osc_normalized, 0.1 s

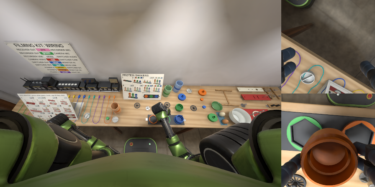R 355 -198 103, 1 -1 -100, -15 99 -1, 67, tips 0 -41 145, 12 43 147, -12 42 147. L 193 520 200, 0 0 -100, -48 88 0, 95, tips 0 57 145, 12 -56 146, -12 -56 146. Base. Camera 98 0 955, 51 0 -86, 0 -100 0

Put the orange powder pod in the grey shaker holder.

[-0.007, 0.080, -0.052, 0.000, -0.001, -0.008, 0.17, 0.000, 0.000, 0.000, 0.000, 0.000, 0.000, 0.000, 0.000, 0.000, 0.000, 0.000, 0.000, 0.000, 0.000, 0.000, -0.52, 0.000, 0.000, 0.000, 0.000, 0.000, 0.000, 0.000, 0.000, 0.000, 0.000, 0.000, 0.000]
